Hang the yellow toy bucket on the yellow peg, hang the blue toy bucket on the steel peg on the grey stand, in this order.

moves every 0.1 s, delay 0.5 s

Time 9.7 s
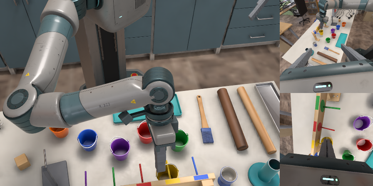C552 R514687330506594467482533592002e428648355 L593632414440561449437504578128e627640518

hold
hold
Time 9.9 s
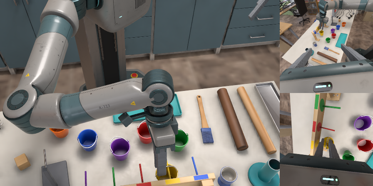C552 R514689330507594467482533592022e428649355 L593632414440561449437504578128e627640518

hold
hold
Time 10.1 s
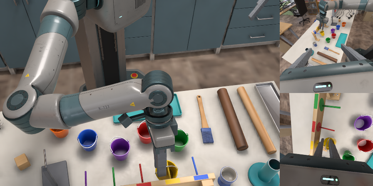C552 R514689330507594467482533592022e427649355 L593632414440561449437504578128e627640518

hold
hold
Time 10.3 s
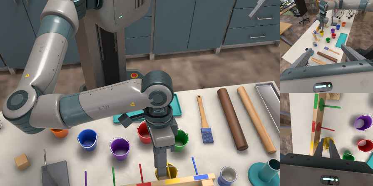C552 R514689330507594467482533592022e427649355 L593632414440561449437504578128e627640518

hold
hold
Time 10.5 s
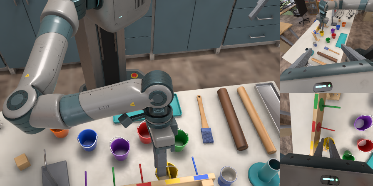C552 R514689330507594467482533593022e427649355 L593632414440561449437504578128e627640518

hold
hold
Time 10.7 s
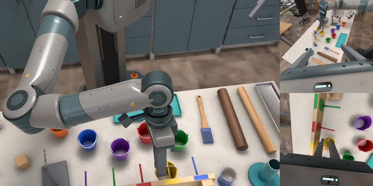C552 R514689330507594467482533593022e427649355 L593632414440561449437504578128e627640518

hold
hold
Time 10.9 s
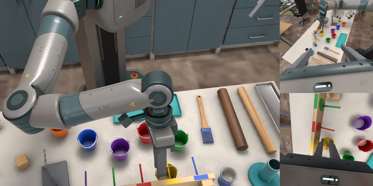C552 R514689330507594467482533593022e427649355 L593632414440561449437504578128e627640518

hold
hold
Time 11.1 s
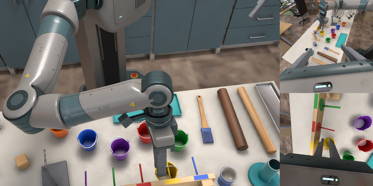C552 R514689330507594467482533593022e427649355 L593632414440561449437504578128e627640518

hold
hold
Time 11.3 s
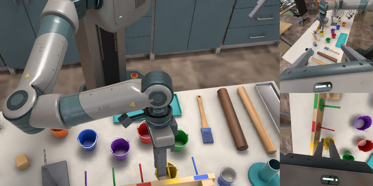C552 R514689330507594467482533593022e427649355 L593632414440561449437504578128e627640518

R499490504500500500525
R496482507501500501500
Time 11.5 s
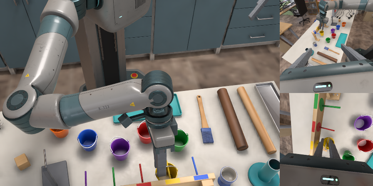C552 R514689330507594467482533593022e427649355 L593632414440561449437504578128e627640518

R483477513505500501500
R468478518510500502500
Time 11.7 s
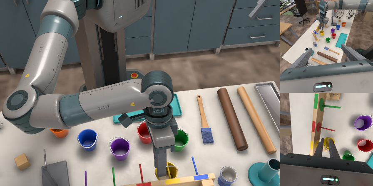C552 R514689330507594467482533593022e427649355 L593632414440561449437504578128e627640518

R451486521516500503500e464486505
R442494521520500504500e457482507
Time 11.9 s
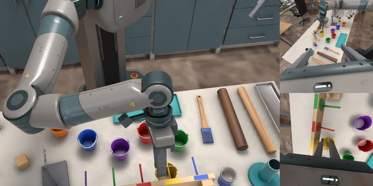C552 R514689331507594467482533593043e427649355 L593632414440561449437504578128e627640518

R437501521522500505500e451480510
R437504521523500505500e455488511
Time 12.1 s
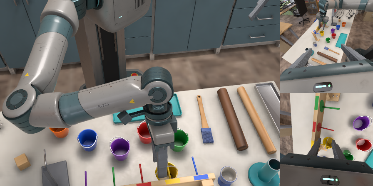C552 R511684333506595470482530594047e427647355 L593632414440561449437504578128e627640518

R440504520524499505500e461495511
R442505520524499504500e466500511
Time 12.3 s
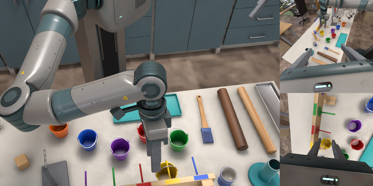C552 R505682336505597477481524595047e421645356 L593632414440561449438504578128e627640518

R443506519524500505500
R444507519523500505500
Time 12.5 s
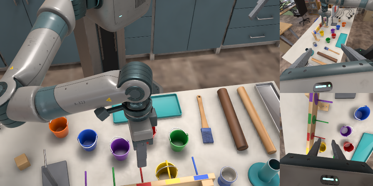C552 R491682340501600492480508598047e412642357 L593632414440561449437504578128e627640518

R446512520522500505500 L500499502
R451518521520499504500
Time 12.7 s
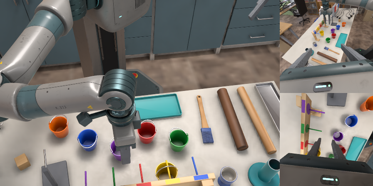C552 R483683342499600503480497598047e405640360 L593632414440561449437504578128e627640518

R464523520514500503500
R478524516508500502500
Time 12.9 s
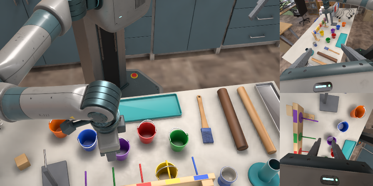C552 R471684346496598520480479596047e398640362 L593632414440561449437504578128e627640518

R490519512
R497513508
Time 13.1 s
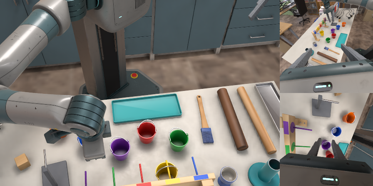C552 R464686348494595530481469593047e393641364 L593632414440561449437504578128e627640518

R499507505
hold
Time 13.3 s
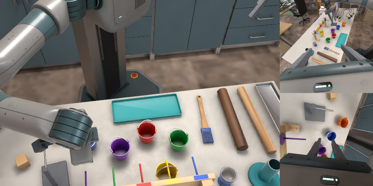C552 R455691352492591541481458589047e389642366 L593632414440561449437504578128e627640518

R499500502500500500500
R500499501
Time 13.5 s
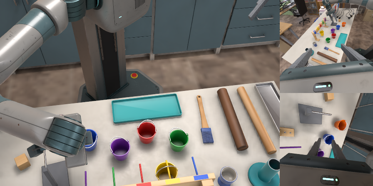C552 R454695354491590542481457588047e387643367 L593632414440561449437504578128e627640518

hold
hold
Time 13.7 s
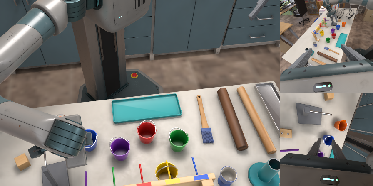C552 R454696354491590542481457588047e386644368 L593632414440561449437504578128e627640518

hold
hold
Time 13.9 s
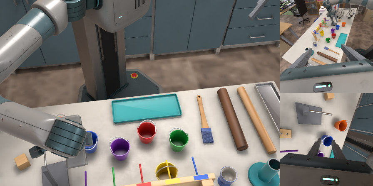C552 R454696354491590542481457588047e386644368 L593632414440561449437504578128e627640518

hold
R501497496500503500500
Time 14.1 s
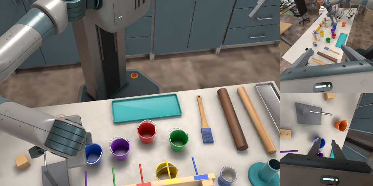C552 R454696354491590542481457588047e386644368 L593632414440561449437504578128e627640518

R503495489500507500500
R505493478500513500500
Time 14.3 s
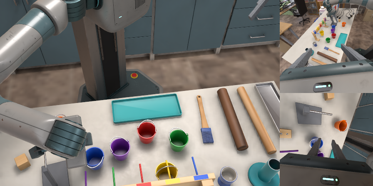C552 R454696354491590543481457588047e386644368 L593632414440561449437504578128e627640518

R507492471500517500500
R507494470500517500500
R506497476500514500500
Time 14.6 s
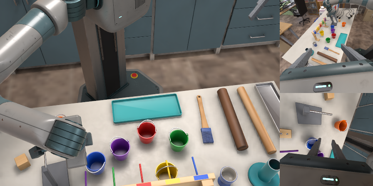C552 R454696354491590542481457588047e386644368 L593632414440561449437504578128e627640518

R503501487500509500500
R502504497
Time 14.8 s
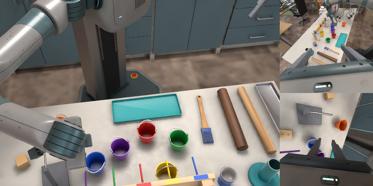C552 R454695352493590543486456589047e387644367 L593632414440561449437504578128e627640518

R501504502
R500503503
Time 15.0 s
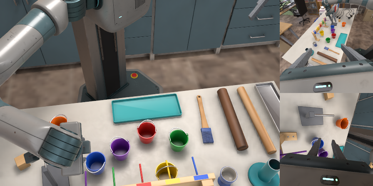C552 R456694346498590544495456590047e389644366 L593632414440561449437504578128e627640518

hold
hold
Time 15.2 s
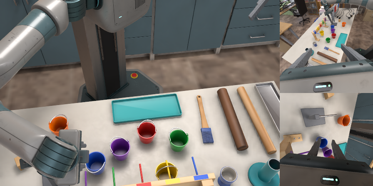C552 R457694342502590544503455590047e390644366 L593632414440561449437504578128e627640518

hold
R501497497501501500486
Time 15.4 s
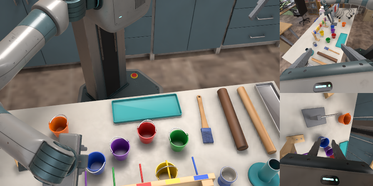C552 R457695342502589545505455589047e390644366 L593632414440561449437504578128e627640518

R501496492503503500500
R503495483506506500500
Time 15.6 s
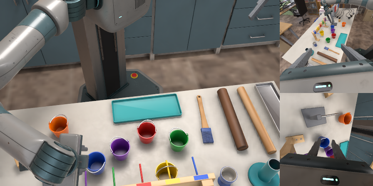C552 R457696342503590544505456589047e390644366 L593632414440561449437504578128e627640518

R503497477508507499500
R503499479507507499500
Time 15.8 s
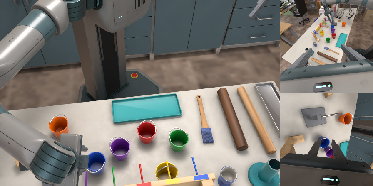C552 R457696342503590544505456590047e390644366 L593632414440561449437504578128e627640518

R502502485505505500500
R501504494
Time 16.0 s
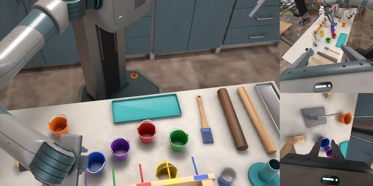C552 R457695341503589545506454589033e391645365 L593632414440561449437504578128e627640518

R501504500501501500500
R500503503 L500499502
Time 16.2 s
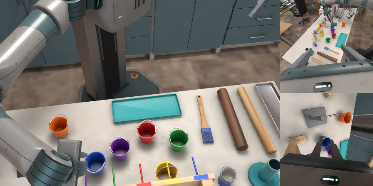C552 R458695337505587550509450586033e394645364 L593632414440561449437504578128e627640518

hold
hold
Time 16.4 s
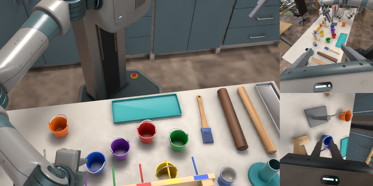C552 R458695333508585553512447584033e397646362 L593632414440561449437504578128e627640518

R500500501
hold
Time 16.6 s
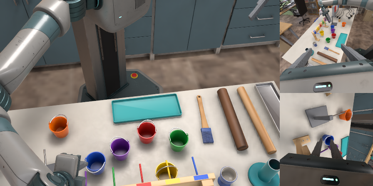C552 R458696333508584553513446583033e398646362 L593632414440561449437504578128e627640518

hold
R499499507497500501488
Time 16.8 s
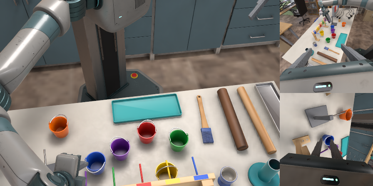C552 R458697333508584553513446583033e398646362 L593632414440561449437504578128e627640518

R498499514493500501500
R497498523487498502500
R497498529482496502500
R499500529480493501500
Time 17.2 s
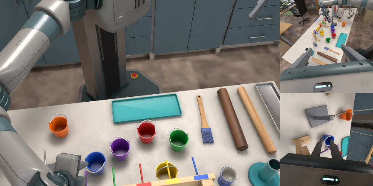C552 R458697333508584553513446583033e398646362 L593632414440561449437504578128e627640518

R502503526479491500500
R506505522480488499500
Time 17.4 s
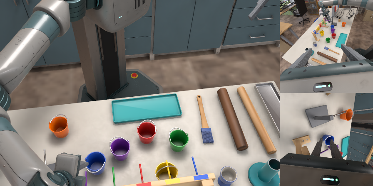C552 R458697334508585551513448584021e395646363 L593633414440561449437504578128e627640518

R508506519481486499500
R509506517482486499500
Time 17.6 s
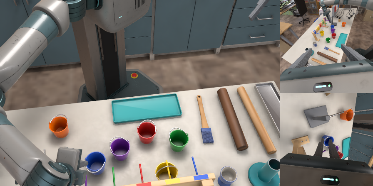C552 R458697338506589544513455589021e389645366 L593632414440561449438504578128e627640518

R509506516482486499500
R509506515483486499500
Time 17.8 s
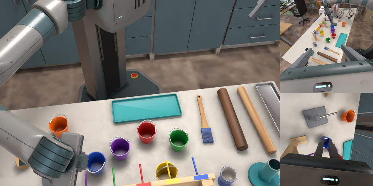C552 R457697343503596529508470595021e384643369 L593632414440561449437504578128e627640518

R509508513485487499500
R507513510488490499500
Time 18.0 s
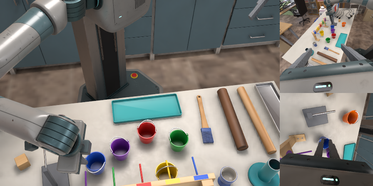C552 R458698346502598521502479598021e381643371 L593632414440561449437504578128e627640518

R504517506492494500500
R502519503496497500500
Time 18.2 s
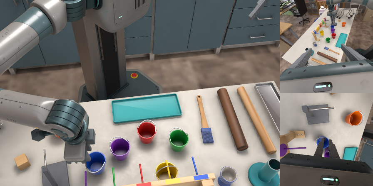C552 R460700349501600507491493599021e379642372 L593632414440561449438504578128e627640518

R501517501
hold
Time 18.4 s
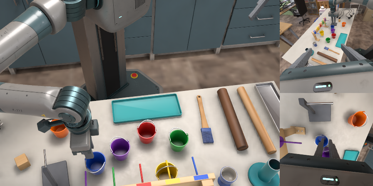C552 R461701351501600499485501599021e378642372 L593632414440561449438504578128e627640518

R500504501
R500500501
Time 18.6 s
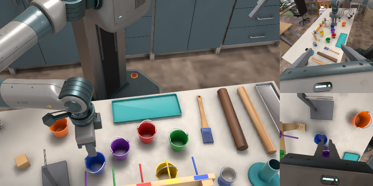C552 R463704353502600491479509597021e378643373 L593632414440561449438504578128e627640518

R500499501500500500479
R500499501
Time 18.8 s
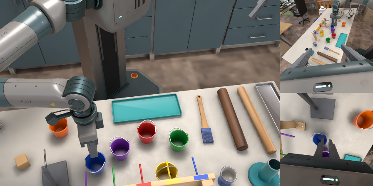C552 R463707353502600490478510597021e378643373 L593632414440561449437504578128e627640518

hold
hold
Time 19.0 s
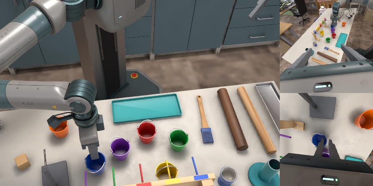C552 R463709352502599490478510597021e378644373 L593632414440561449437504578128e627640518

hold
hold
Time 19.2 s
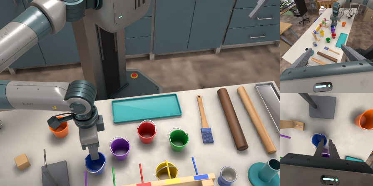C552 R463709353502599490478510597021e378644373 L593632414440561449437504578128e627640518

R495496507500497500500
R488493513501493500500
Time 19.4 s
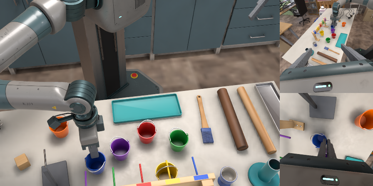C552 R463709352502599490478510597005e378644373 L593632414440561449437504578128e627640518

R478492524500487500500
R470494532500482500500
R466497536500480500500
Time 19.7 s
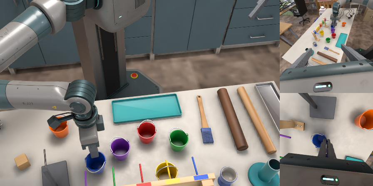C552 R463709352502599490478510597005e378644373 L593632414440561449437504578128e627640518

R468499534501481500500
R476502526501486500500
